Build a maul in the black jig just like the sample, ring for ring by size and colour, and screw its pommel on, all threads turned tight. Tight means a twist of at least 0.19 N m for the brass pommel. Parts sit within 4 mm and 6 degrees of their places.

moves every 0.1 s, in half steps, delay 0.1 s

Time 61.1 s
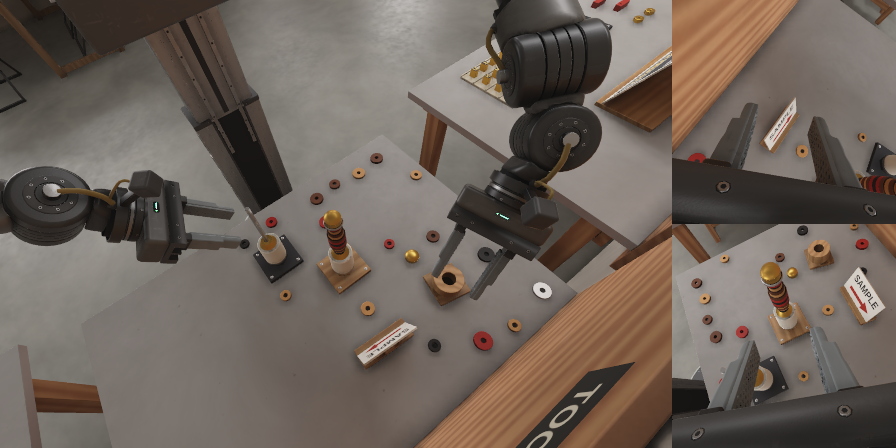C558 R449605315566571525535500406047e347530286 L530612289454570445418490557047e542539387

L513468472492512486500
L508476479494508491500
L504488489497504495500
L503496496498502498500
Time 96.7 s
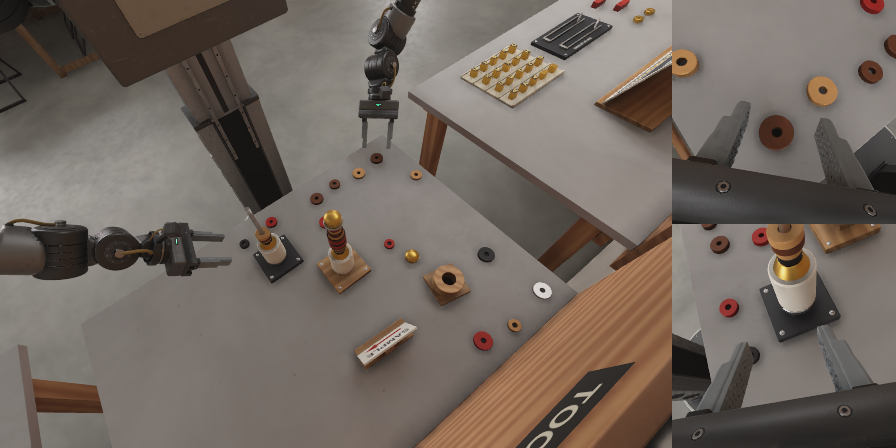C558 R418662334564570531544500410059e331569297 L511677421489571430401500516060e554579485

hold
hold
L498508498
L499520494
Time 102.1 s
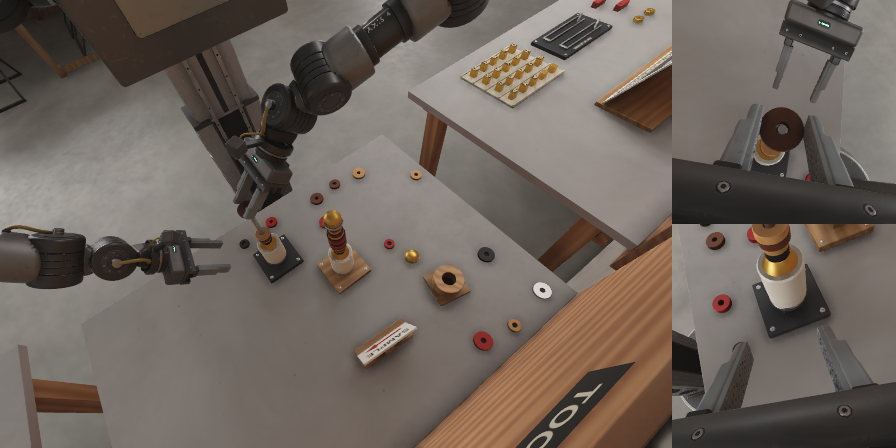C558 R418663331563571532545500411059e331568297 L440629339443571459442500581038e537556383

L500550502
L500574502
L500588500
L500586500e485562515
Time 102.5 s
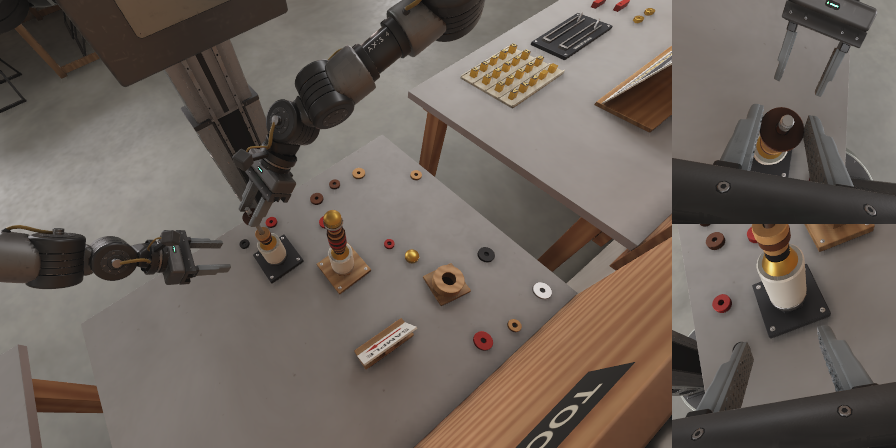C558 R418663331563571532545500411059e331568297 L440638339443571459442500581038e536564384

L500564502e486542510
L500536500500500500516
L500514500
L500504500
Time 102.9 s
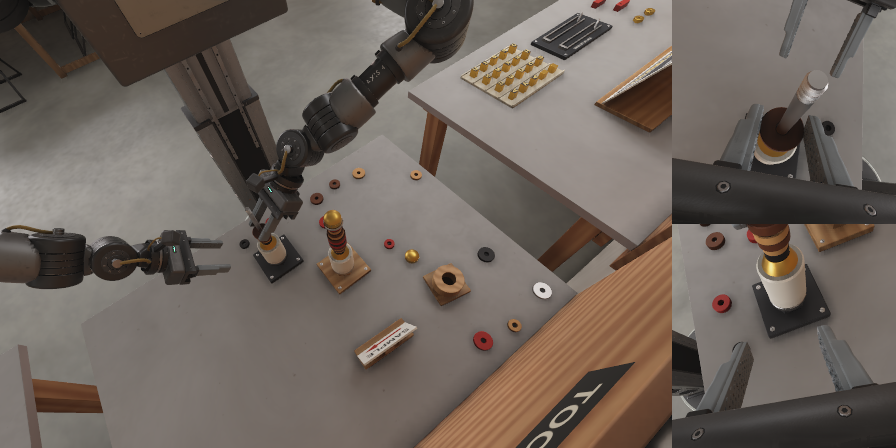C558 R418663331563571532545500411059e332568297 L440652339443571459442500581038e533574387

hold
R502498502 L502498502500500500506
R500492512500502500500 L509488508
R501484527500504500500 L521476516500498500500
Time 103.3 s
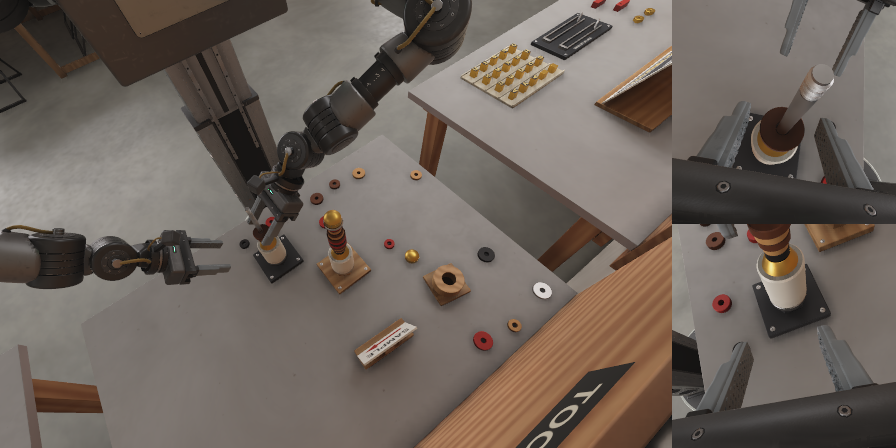C558 R418663331563571532545500411059e332568297 L440652339443571459442500581060e533574387

R507482558500510500500 L547464531500494500500
R518484587500516500500 L574462549500488500500
R534492610500522500500 L599478559500480500500
R551502616500528500500e543600533 L615498560500474500500e581494607
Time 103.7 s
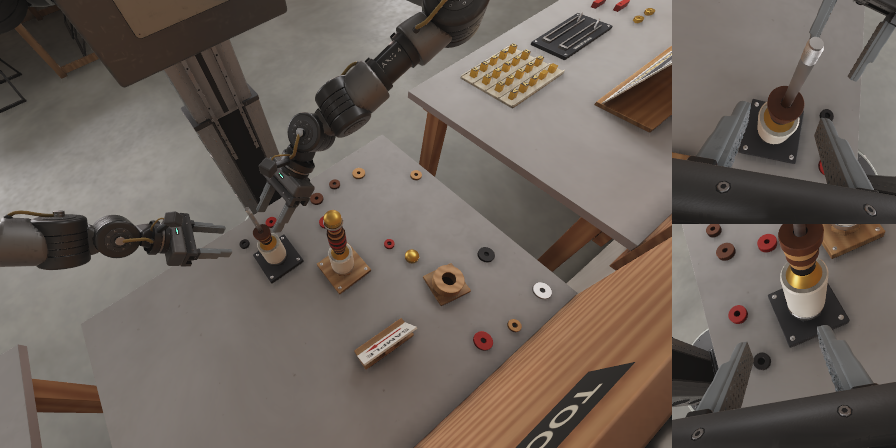C558 R419660342565571527539500408059e330571299 L449646345445571456438500579060e543570394

R573512610500532500500e566624547 L626512554500468500500e575500620
R589518590500532500500e579634566 L630518543500464502500e562500624
R605524567500532500500e589628576 L632522533500462502500
R618528545498534500500e601612580 L636524526500460500500
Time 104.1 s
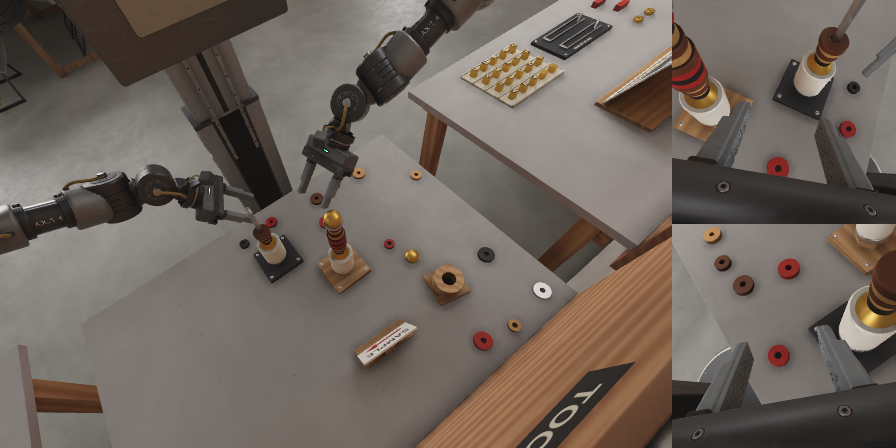C558 R433661364569571513518500402059e343595308 L474647356455571445422500563060e558569418

R626532520498532500500 L637526516500458498500
R626538500500530500500 L641528506500456500500
R616542481500526500500 L640528494500456500500
R596544476500520500500 L639530486500456500500
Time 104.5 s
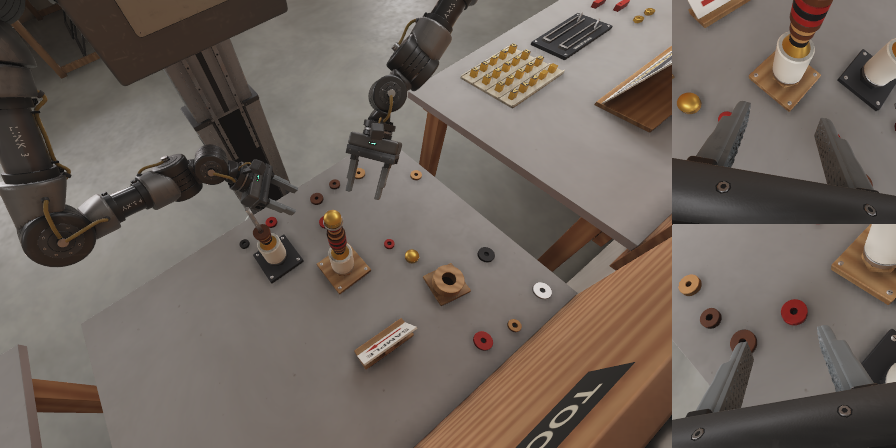C558 R459668370570571497495500400059e365613322 L503652360474571434407500537060e564568439

R561540479500514500500 L635532477500456498500e503502519
R531532486 L634534469500456498500e498506500
R509518494498502498500 L630534460500458500500e495510483
L627536453500458500500e491514472
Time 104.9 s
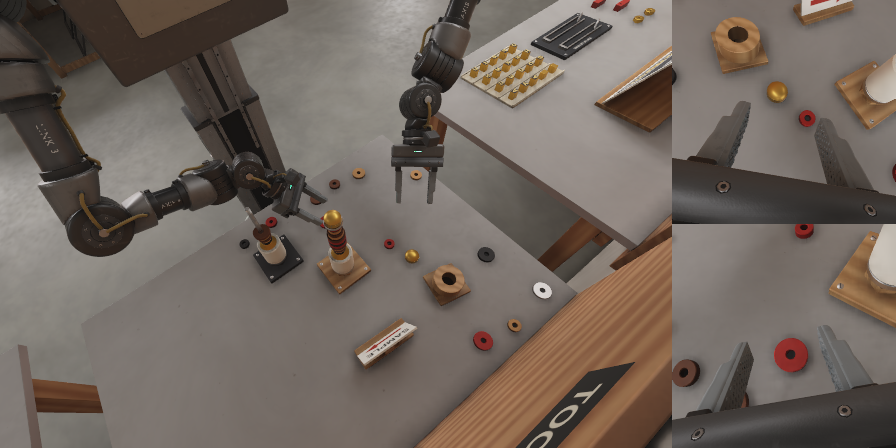C558 R473677367569571489484500401059e376617328 L532659356495571430400500506060e565569444

R498502500500500500500 L621538444500462498500
L616542437500464498500
L600548436500470500500
L583550438500474500500
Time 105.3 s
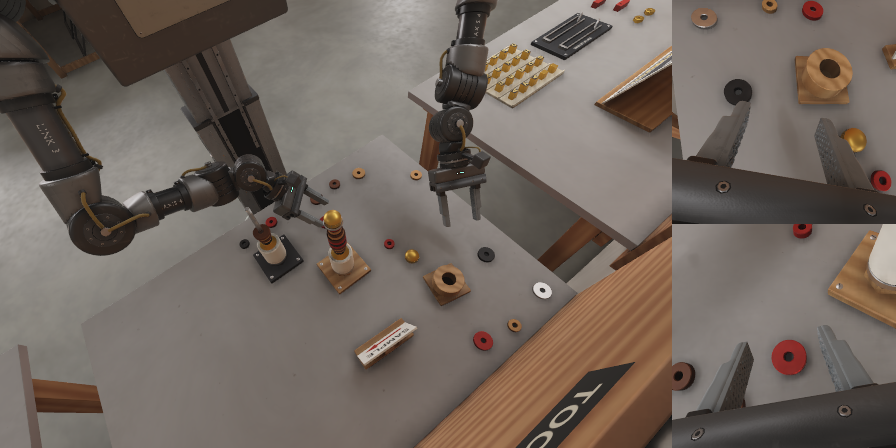C558 R473677366570571489484500401059e376618328 L558667345515571431402500478060e562573436

R500498500 L553544457500482498500
L525534474500488498500
L506518489
L501506496
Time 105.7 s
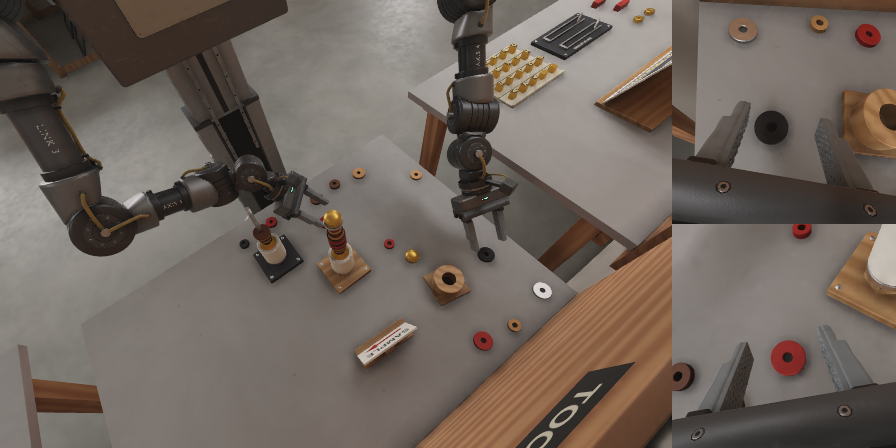C558 R474677366570571489484500401059e376617328 L571677336525571434406500465060e555581426

hold
hold
hold
hold
R502508502
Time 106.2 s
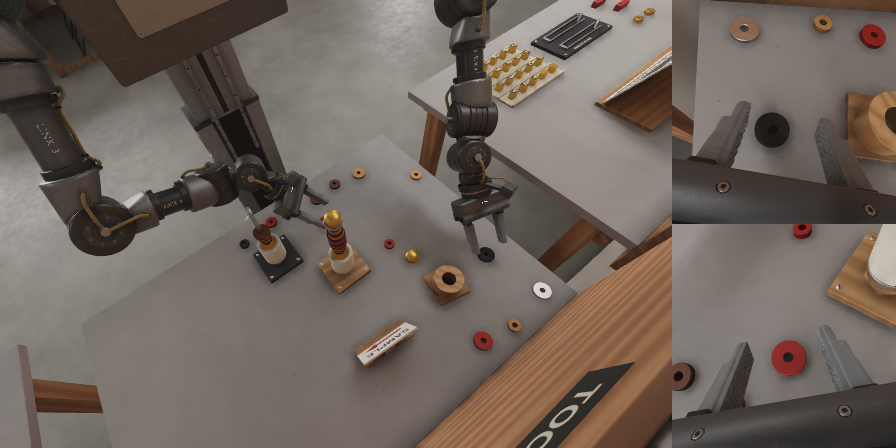C558 R474677366570571489484500401059e376617328 L572677335525571434407500464060e555582425

R504520503
R506536503
R504546501
R502542500
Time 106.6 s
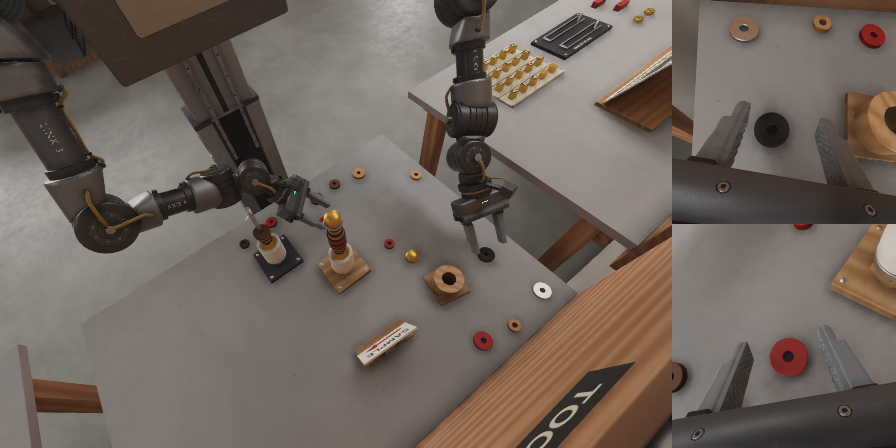C558 R475683367570571489484500401059e377618330 L571677335525571434407500464060e555582425

R500528500500500500460
R500512502500500500460
R500504502500500500460
R500500500500500500460
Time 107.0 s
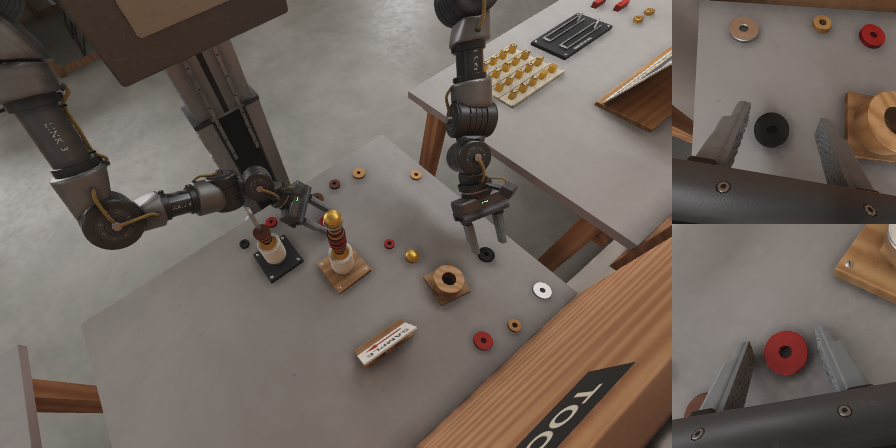C558 R475688367570571489484500401048e378620333 L571677335525571434407500464060e555582425

R500500500500500500460
hold
R498496500
R498482500500498500500
R494460501500492500500
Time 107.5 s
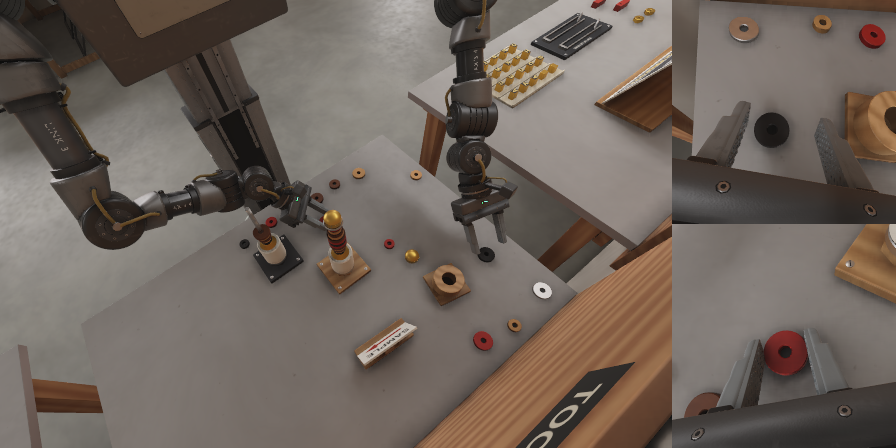C558 R475688367570571489484500401037e378620332 L571677335525571434407500464060e555582425

R478430506500484500500
R459404511500476500500
R441390511500468500500 L498498500
R425392508500462500500
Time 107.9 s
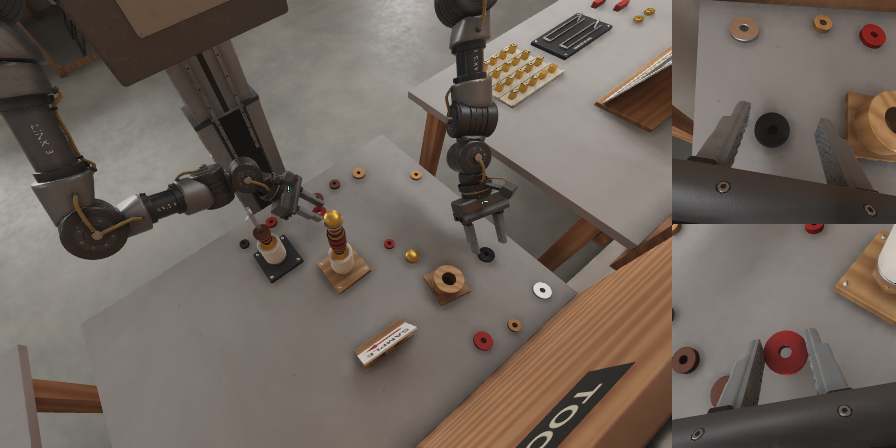C558 R470674368571571496494500400037e373615324 L572678335525571434407500464060e555582425

R414398502500458500500
R407402495502454500500
R406404482502452500500e452366401
R408408468502454502500e450354411
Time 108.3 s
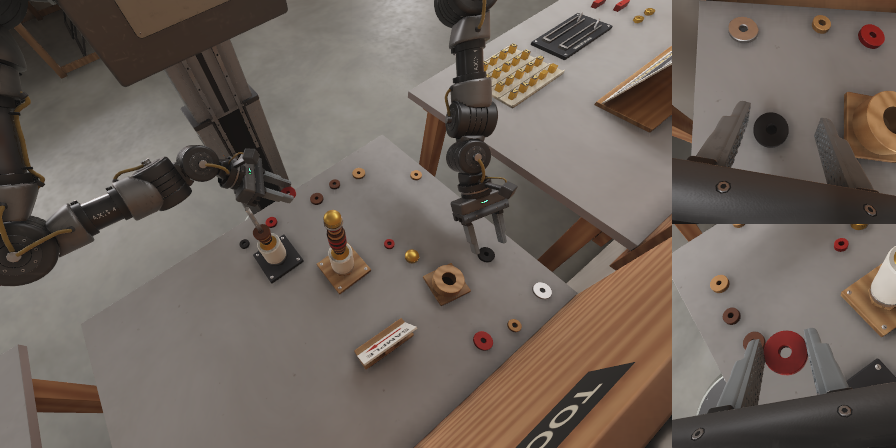C558 R453652368569570516523499403037e361598305 L571677335525571434407500464060e555582425

R416412451502454502500e440346428
R423414434502454502500e435342447
R441422415502456502500e437352466
R462432399500458502500e452376483
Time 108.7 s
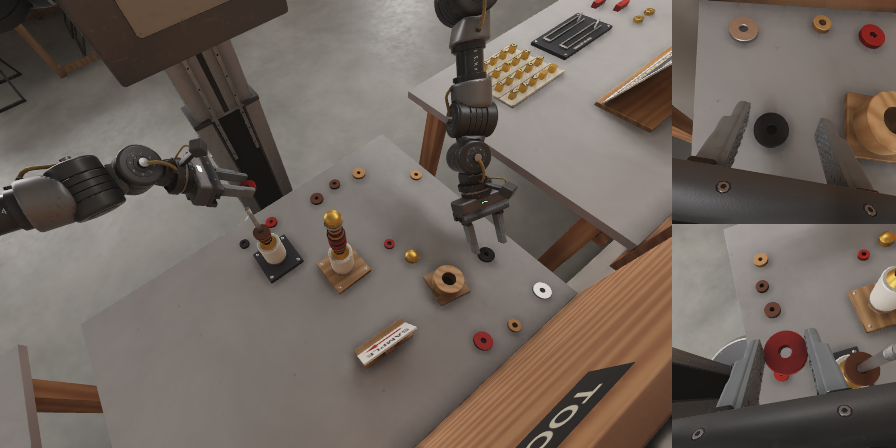C558 R436633358560570538553499415037e348567290 L571677335525571434407500464060e555582425

R496450393500462502500e488408486
R523470401500468502500
R534496439502478500500
R532514480500488500500
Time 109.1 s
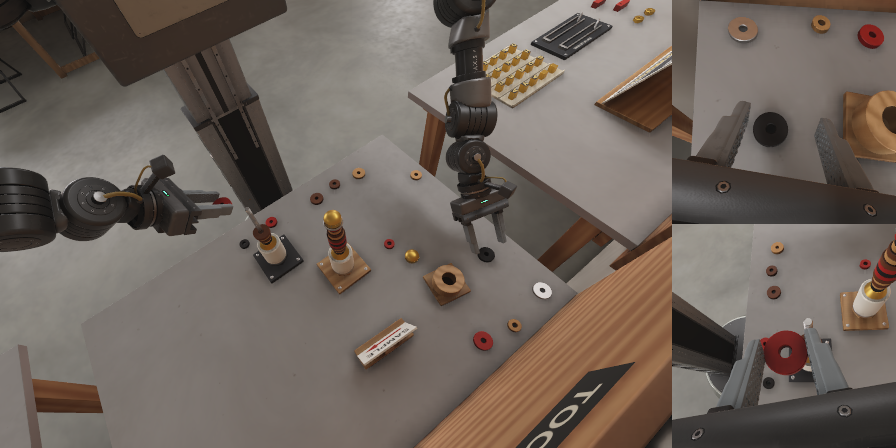C558 R433623338548571552574500433037e345547287 L571677336525571434407500464060e555582425

R518516501
hold
hold
hold
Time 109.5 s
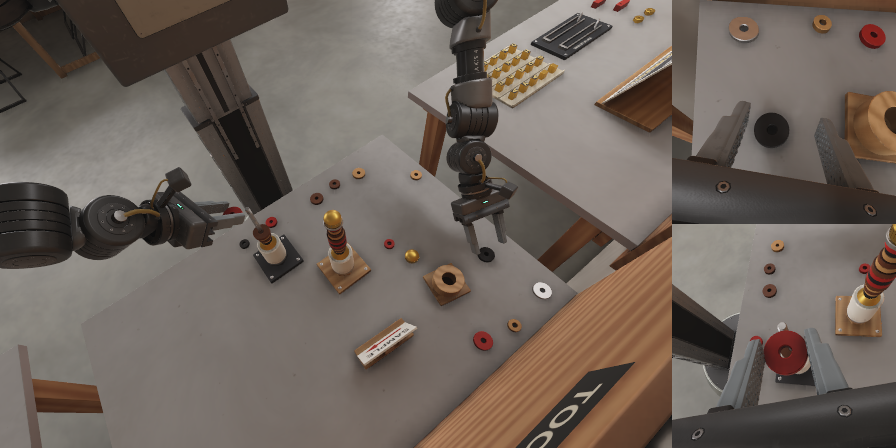C558 R437625336545571555578500437037e350548286 L571677335525571434407500464060e555582425

R508502510
R517502519
R521502526
R519502526
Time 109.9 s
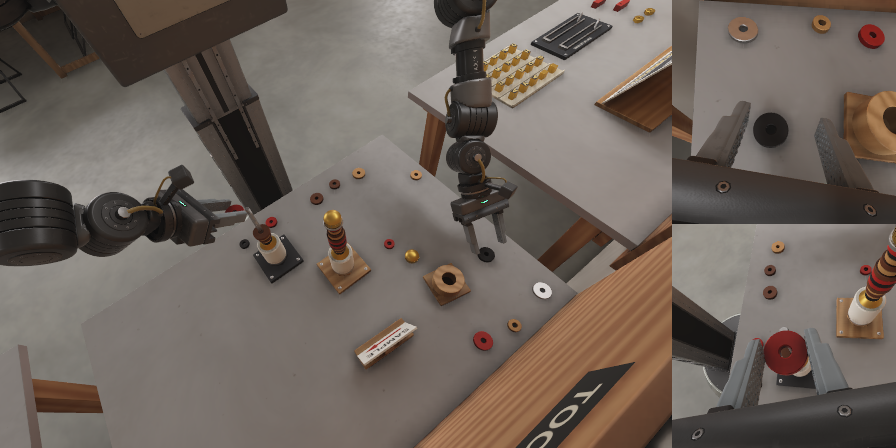C558 R439625338545571555578500437037e352549285 L571677335525571434407500464060e555582425

R515504519
R508506510
R503508505
R502510502
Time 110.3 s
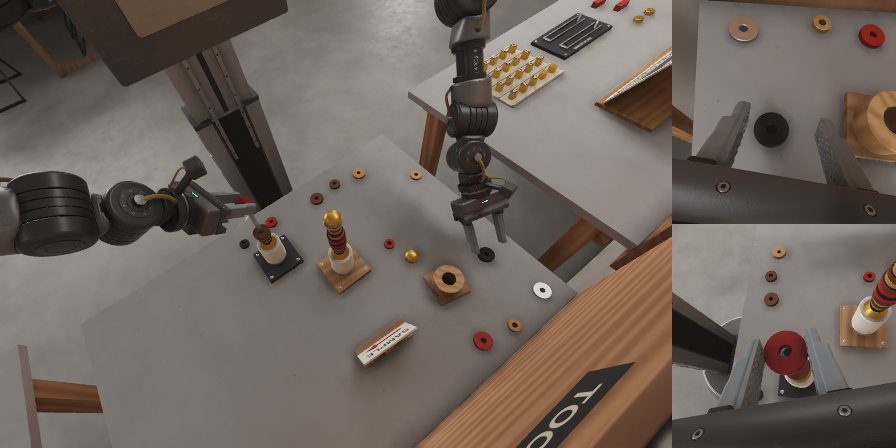C558 R442626342545571554578500437037e356551285 L571677335525571434407500464060e555582425

R500512500
R500512500
hold
hold
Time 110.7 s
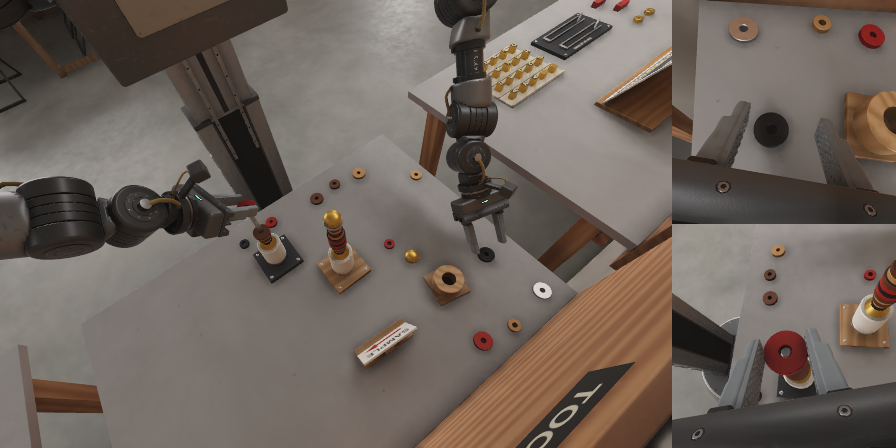C558 R442628342545571554577500437037e357552285 L571677335525571434407500464060e555582425

hold
R498508500
R500522500
R500548500
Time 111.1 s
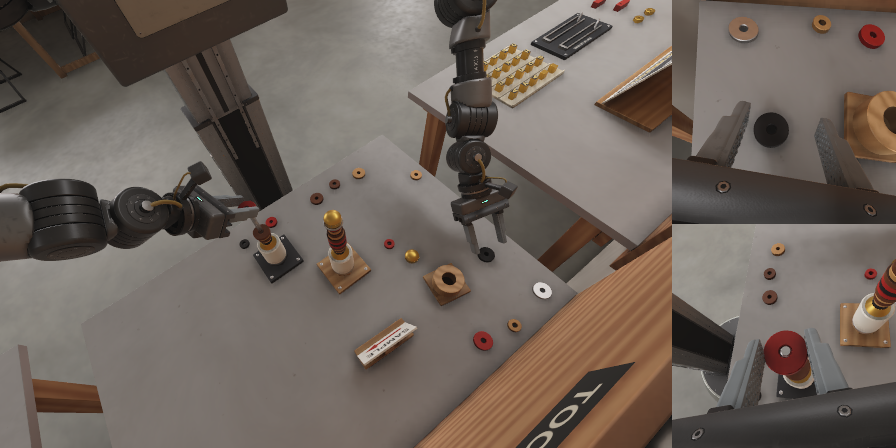C558 R442630342545571555578500437037e357553285 L571677335525571434407500464060e555582425

R500568500e515534505
R498580500e517544509
R500578500e514546511
R500556500
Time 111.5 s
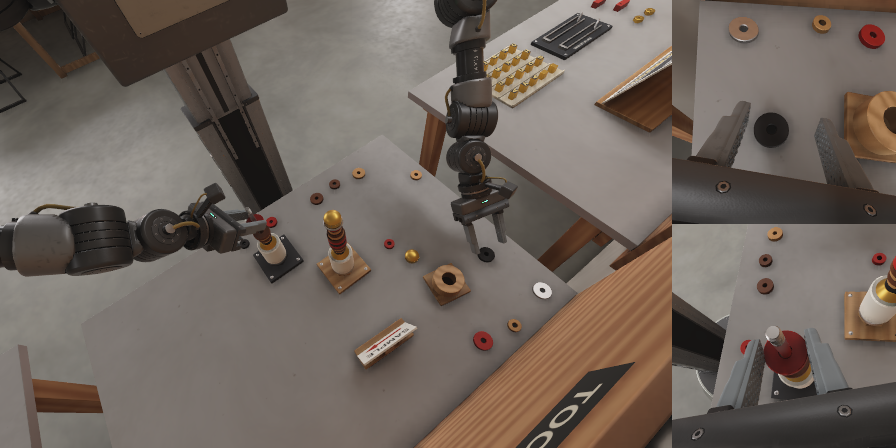C558 R442644342545571555578500437037e360560286 L571677335525571434407500464060e555582425

R500532500500500500516
R498512500
R498504500
hold
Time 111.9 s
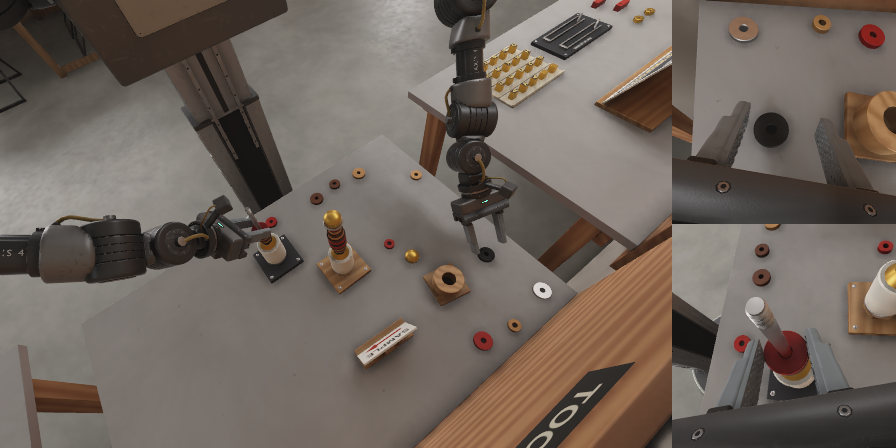C558 R442650342545571555578500437045e361565288 L571677335525571434407500464060e555582425

hold
hold
R500498498500500500506
R495490493
R488478486
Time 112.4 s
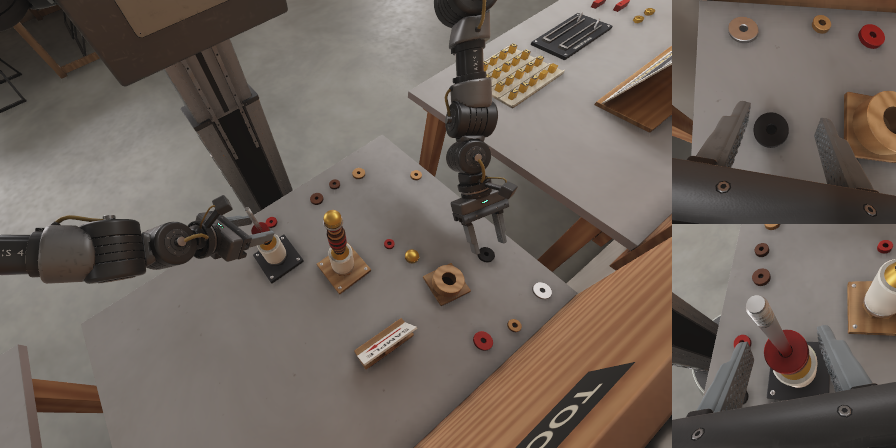C558 R442650342545571555578500437059e361565288 L571677335525571434407500464060e555582425

R483456484500496500500
R485434493500492500500
R509418528500480500500
R534412566500468500500
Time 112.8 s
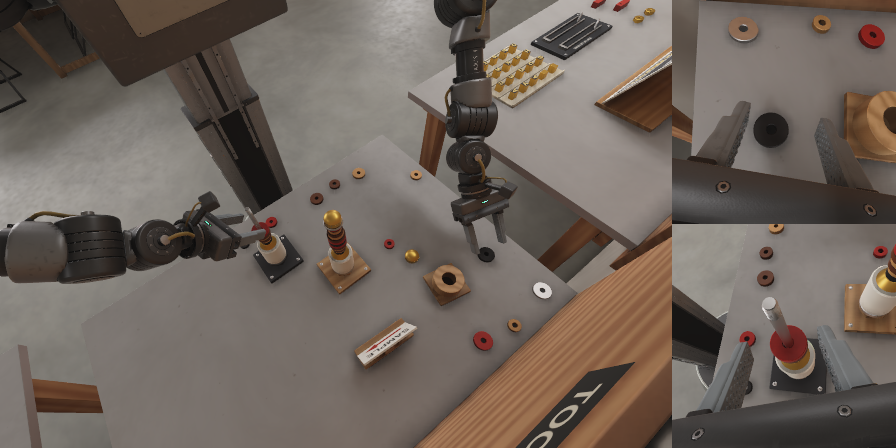C558 R439642339543571556579500439059e357559286 L571677335525571434407500464060e555582425

R552412591500458502500e617448486
R555416596500456502500e633446495
R553420598500452500500e643446507
R551422595502452500500 Le501496496
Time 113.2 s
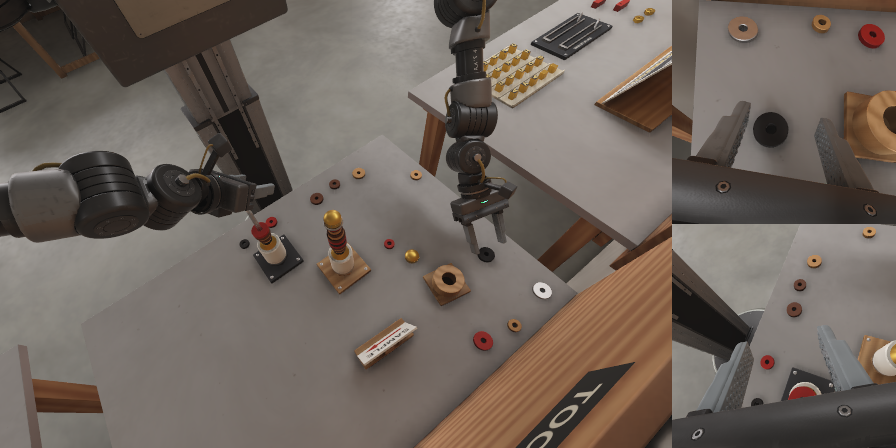C558 R448624355527571565593500462059e378548284 L571677335525571434407500464060e555582425

R551424595502454500500
R553424596500456500500
R549438587500464500500
R543448573500472500500
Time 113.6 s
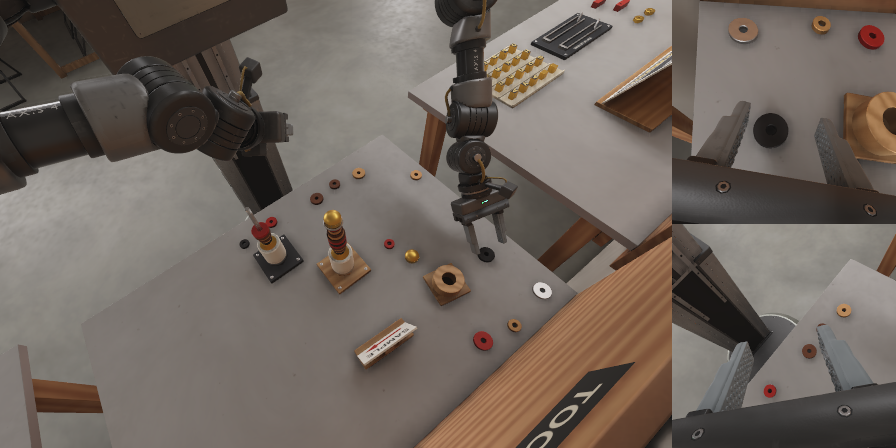C558 R459608375503571570600500495059e407537291 L571677335525571434407500464060e555581425

R531468553502482500500
R518484532502492498500
R506494513500498498500
hold
